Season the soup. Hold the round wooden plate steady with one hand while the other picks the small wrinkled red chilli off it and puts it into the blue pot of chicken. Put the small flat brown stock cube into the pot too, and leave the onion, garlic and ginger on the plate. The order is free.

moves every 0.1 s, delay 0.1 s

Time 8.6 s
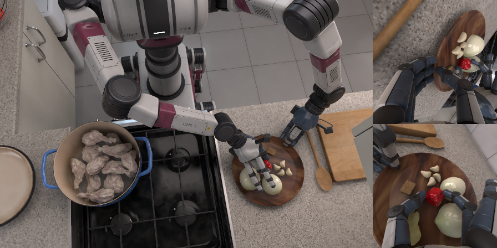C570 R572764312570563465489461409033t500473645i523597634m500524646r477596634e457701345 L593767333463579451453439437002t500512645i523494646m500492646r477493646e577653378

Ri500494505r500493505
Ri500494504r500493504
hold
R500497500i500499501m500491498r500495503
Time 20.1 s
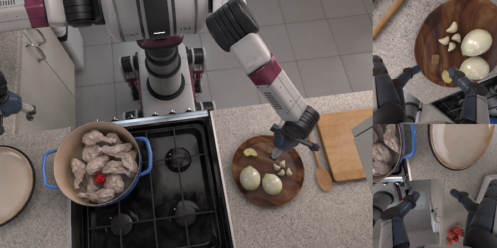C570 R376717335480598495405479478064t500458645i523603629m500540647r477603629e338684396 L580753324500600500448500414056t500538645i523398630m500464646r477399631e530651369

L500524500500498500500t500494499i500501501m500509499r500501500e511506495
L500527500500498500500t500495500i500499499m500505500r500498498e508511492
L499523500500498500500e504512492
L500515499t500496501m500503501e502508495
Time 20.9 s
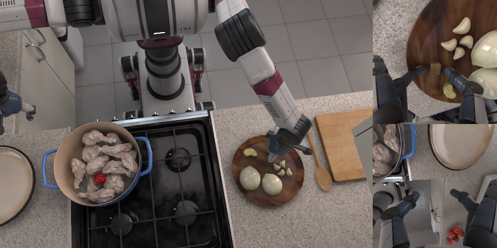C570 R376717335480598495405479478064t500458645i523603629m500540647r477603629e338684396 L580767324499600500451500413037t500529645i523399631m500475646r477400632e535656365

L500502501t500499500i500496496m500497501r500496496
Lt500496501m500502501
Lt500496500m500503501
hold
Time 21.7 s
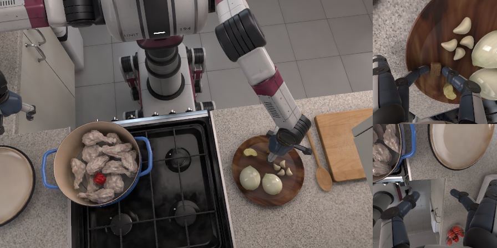C570 R376717335480598495405479478064t500458645i523603629m500540647r477603629e338684396 L580767324500600500451499413024t500523645i523402633m500482646r477397629e536656365

Lt500495500m500505500
Lt500495500
Lt500498499i500496496m500502499r500500501
Lt500495498i500497498m500507497r500502502
Lt500492497i500501500m500512495r500505505
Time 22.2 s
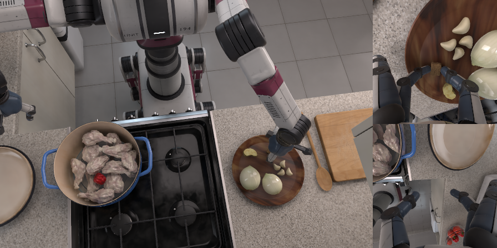C570 R376717335480598495405479478064t500458645i523603629m500540647r477603629e338684396 L579767324500600499451499413019t500521645i523402633m500485646r477397629e536656365

Lt500491497i500504503m500512495r500506505
Li500506505r500506505
Li500506505r500506505
Li500507505r500506505
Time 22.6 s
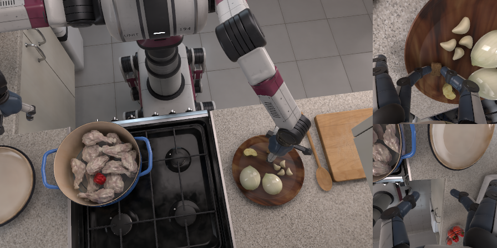C570 R376717335480598495405479478064t500458645i523603629m500540647r477603629e338684396 L579767324499600499451499413017t500521645i523406636m500486646r477404635e536656365

Lr500507505
hold
Li500504502m500511496e506498501
Li500504503r500504502e518490506
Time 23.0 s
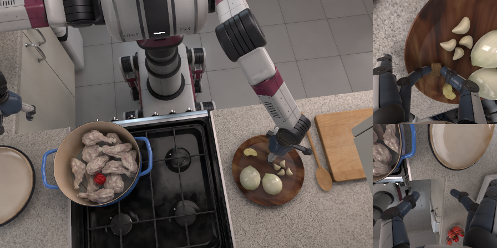C570 R375717335480598495405479478064t500458645i523603629m500540647r477603629e338684396 L579767324500600499451499413017t500521645i523412640m500486646r477411640e537656365

Li500505503r500505503e527488508
Le530489509
Li500500499r500505503e531491510
Li500500499e531493510
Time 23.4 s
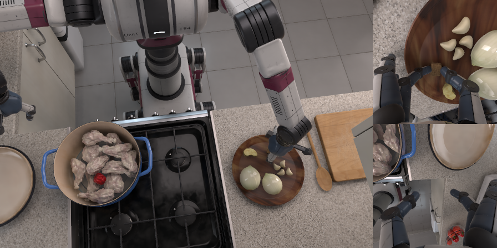C570 R375717335480598495405479478064t500458645i523603629m500540647r477603629e338684396 L579767324500600499451499413017t500521644i523417643m500486646r477416642e549651369

Li500501500r500502501e530495510
Li500505502e530498509
L500500501i500506503e522498508
L500497501e511498505
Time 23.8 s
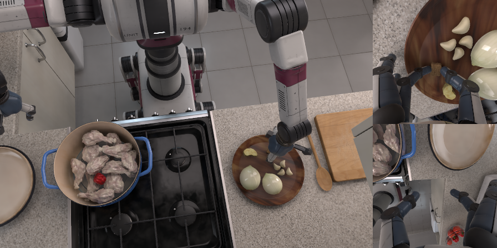C570 R376717335480598495405479478064t500458645i523603629m500540647r477603629e338684396 L579767324499600499451499413017t500520644i523420644m500486646r477418644e560649373

L500493500e502496504
L500490500r500501500e499494504
L500487500500502499500e499492506
L500483500499504499500e500489509
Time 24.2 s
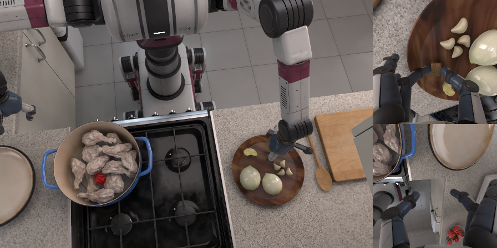C570 R376716335480598495405479478064t500458645i523603629m500540647r477603629e338684396 L579764324500600500451500413017t500520644i523422645m500486646r477418644e560648374

L499478500498507500500r500503501e500486513
L497473500498510500500
L494470500498512500500
L490468500497515500500
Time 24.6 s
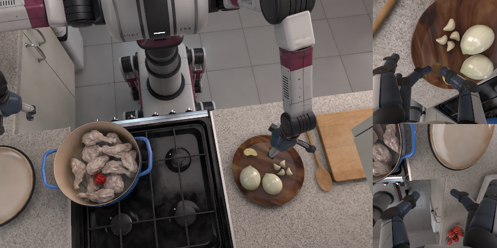C570 R376717335480598495405479478064t500458645i523603629m500540647r477603629e338684396 L578753324500600496439497421017t500520644i523422645m500486646r477421645e560640381

L485470499496517500500
L479474498496518500500
L475478498496519500500
L471483498496519500500
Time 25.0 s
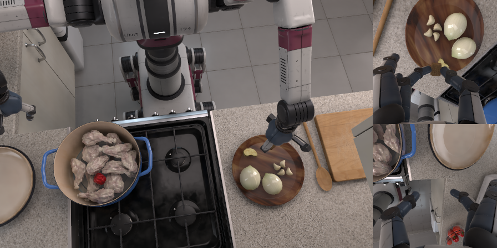C570 R376717335480598495405479478064t500458645i523603629m500540647r477603629e338684396 L570741324499600490420493440017t500520644i523422645m500486646r477421645e558633389

L469488497495519500500e498492511
L467493497495519500500e499494508
L466495497496519500500e502496506
L466496497496519500500e502498504
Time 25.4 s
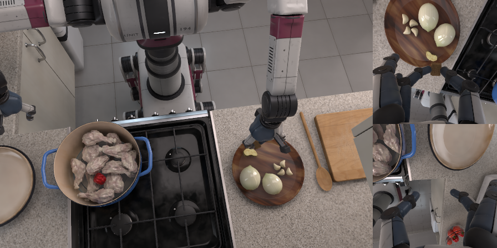C570 R376716335480598495405479478064t500458645i523603629m500540647r477603629e338684396 L556737322496599484407491465017t500520644i523422645m500486646r477421645e557630393

L466498497496519500500e501499503
L466498497495519500500
L466498496495519500500
L466498497495519500500
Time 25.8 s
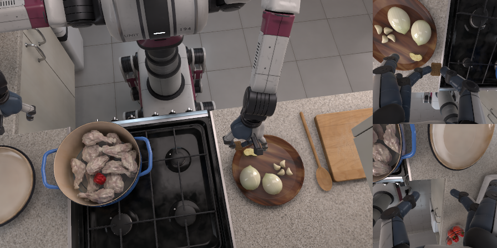C570 R376717335480598495405479478064t500458645i523603629m500540647r477603629e338684396 L541736321492598479401490493017t500520644i523422645m500486646r477421645e556629394

L466498497496519500500
L467498497496519500500
L467498496496519500500
L466499497495519500500
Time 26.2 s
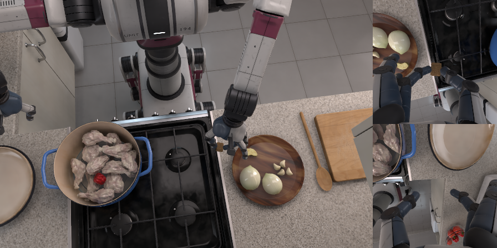C570 R376717335480598495405479478064t500458645i523603629m500540647r477603629e338684396 L527735319487596477403492521017t500520644i523422645m500486646r477421645e554630392

L466499497495519500500
L466499497496519501500e502506492
L467499496496519501500e503507490
L467500496495519500500e500507489
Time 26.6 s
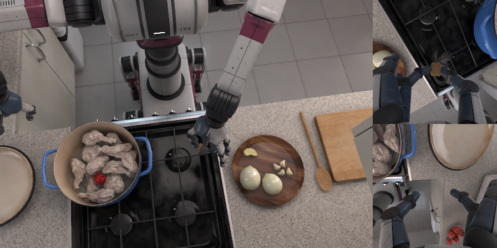C570 R376717335480598495405479478064t500458645i523603629m500540647r477603629e338684396 L514735318481595475411493545017t500520644i523422645m500486646r477421645e553631390

L466499497495519500500
L465499497495519500500
L466500496496519500500
L466500496496519500500
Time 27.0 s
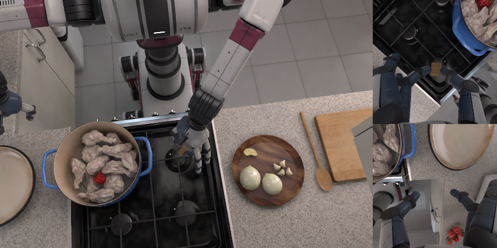C570 R376717335480598495405479478064t500458645i523603629m500540647r477603629e338684396 L499735317474593475427498568017t500520644i523422645m500486646r477421645e552634385

L467500496495519500500
L466500497495519501500
L466501497496519501500
L466501496495519500500
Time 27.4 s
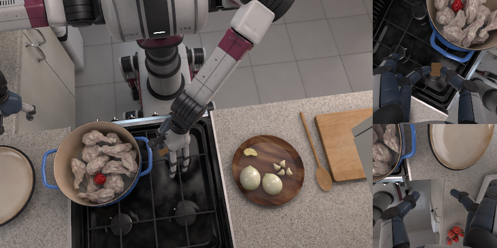C570 R376717335480598495405479478064t500458645i523603629m500540647r477603629e338684396 L483735315467592478452504588017t500520644i523422645m500486646r477421645e548640378

L466500496495519500500
L466500497495519500500e492517484
L466501496495519500500e493520483
L466501496496519500500e490520484
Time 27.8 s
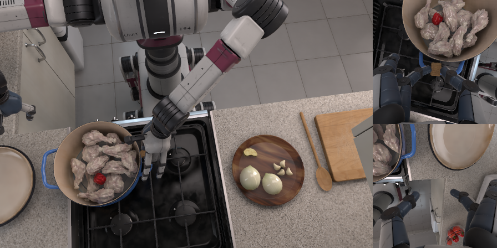C570 R376717335480598495405479478064t500458645i523603629m500540647r477603629e338684396 L469735313462591481478511597017t500520644i523422645m500486646r477421645e544647371

L466501496496519500500e488520485
L466502496495518500500
L467507496496517500500
L469513496496514500500
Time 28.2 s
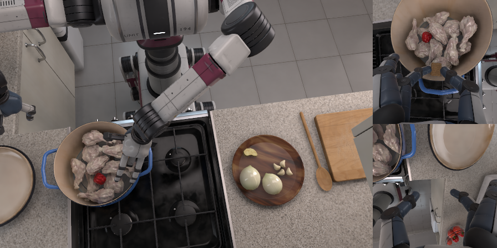C570 R376716335480598495405479478064t500458645i523603629m500540647r477603629e338684396 L454736312459590487505517598017t500520644i523422645m500486646r477421645e537656365

L474519497497512501500
L480524498498509501500
L486525498498506500500
L490523499498504500500
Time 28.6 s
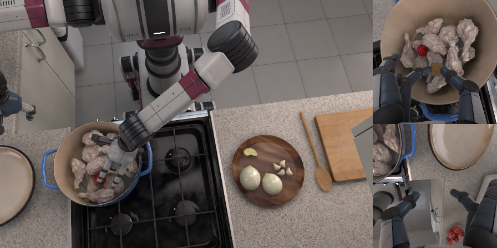C570 R376717335480598495405479478064t500458645i523603629m500540647r477603629e338684396 L445745311457590490519520596017t500520644i523422645m500486646r477421645e530665360

L494519499
L496515500
L498511500
L498509500
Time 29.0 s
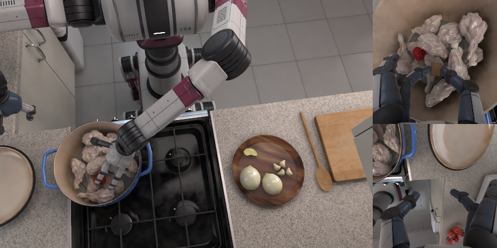C570 R376717335480598495405479478064t500458645i523603629m500540647r477603629e338684396 L443752310456589490520521596017t500520644i523422645m500486646r477421645e528669359

L498506500
hold
L500502500
hold
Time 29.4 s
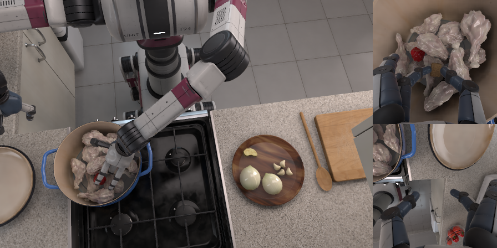C570 R376717335480598495405479478064t500458645i523603629m500540647r477603629e338684396 L443754310456589490520521596017t500520644i523422645m500486646r477421645e527670359

hold
Lt500494499m500509497
Lt500498499m500503499
Lt500501500m500499500
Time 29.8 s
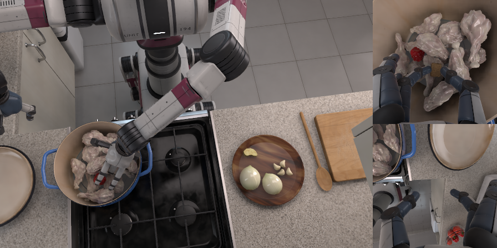C570 R376717335480598495405479478064t500458645i523603629m500540647r477603629e338684396 L443754310456589490520521596018t500521645i523422645m500486646r477421645e527670359

Lt500502500m500498500
Lt500503500m500497500
Lt500504500m500496500
Lt500507500i500488494m500491500r500488494
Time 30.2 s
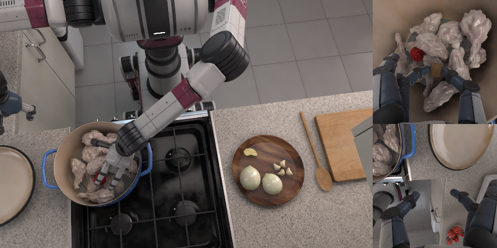C570 R376717335480598495405479478064t500458645i523603629m500540647r477603629e338684396 L443754310456589490520521596023t500523645i523422645m500482646r477421645e527670359

Lt500505500i500484491r500486492
Lt500502500i500481488r500486492
Li500486489r500487491
L500499500i500490492r500489492
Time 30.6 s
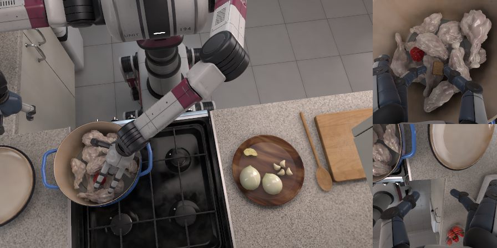C570 R376717335480598495405479478064t500458645i523603629m500540647r477603629e338684396 L443754310456589490520521596035t500528645i523404635m500475646r477406636e527670359

L502494500i500494495r500492493
L504487500
L506478501i500498499r500498498
L509469501t500505500m500495500r500496496e513485505
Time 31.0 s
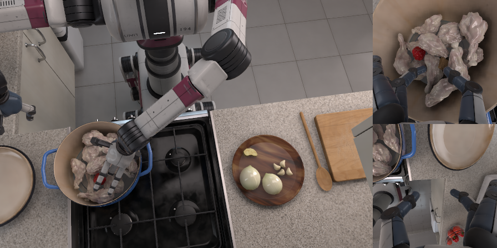C570 R376717335480598495405479478064t500458645i523603629m500540647r477603629e338684396 L444749311456589490520521596035t500527645i523398630m500475646r477401633e529666360

L515462502t500513500m500487500r500496496e520480508
L522459504t500517500m500483500e524477510
L530463506r500496496
L537470508m500492500r500496496
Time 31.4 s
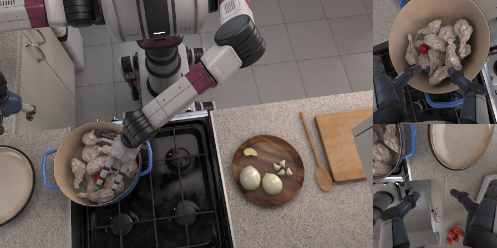C570 R376717335480598495405479478064t500458645i523603629m500540647r477603629e338684396 L453733312456589489520521596063t500540645i523398629m500460646r477401633e539657364

L543477509r500496496
L546482509
L545486509e541492514
L540489508
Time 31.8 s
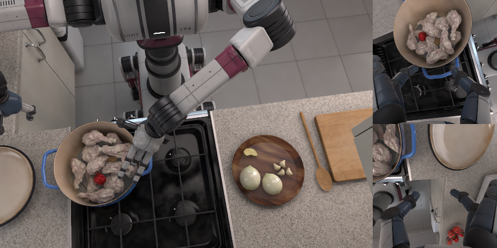C570 R376717335480598495405479478064t500458645i523603629m500540647r477603629e338684396 L471724316456589489520521596069t500544645i523398629m500457646r477402633e556650371

L530492506r500496496
L519494504
L509497502
hold
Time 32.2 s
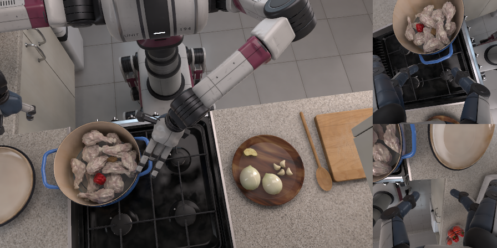C570 R376717335480598495405479478064t500458645i523603629m500540647r477603629e338684396 L480721318456589490520521596069t500544645i523398629m500457646r477402633e564649374

Lr500496496
hold
L500500500
hold
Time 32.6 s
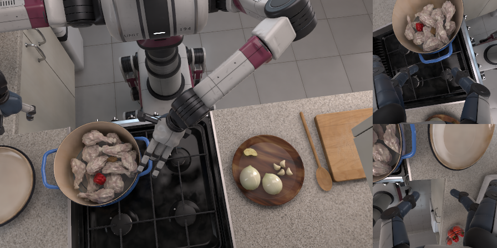C570 R376717335480598495405479478064t500458645i523603629m500540647r477603629e338684396 L480721318456589490520521596070t500544645i523398629m500457646r477402633e564649374

Lr500496496
hold
hold
hold
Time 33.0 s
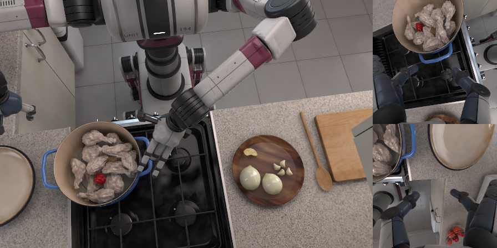C570 R376717335480598495405479478064t500458645i523603629m500540647r477603629e338684396 L481721318456589490520521596070t500544645i523398629m500457646r477402633e564649374

Lr500496496
hold
hold
hold
hold
Lr500496496
hold
hold
hold
Lr500496497
hold
hold
Lr500496496
Lr500496497
done
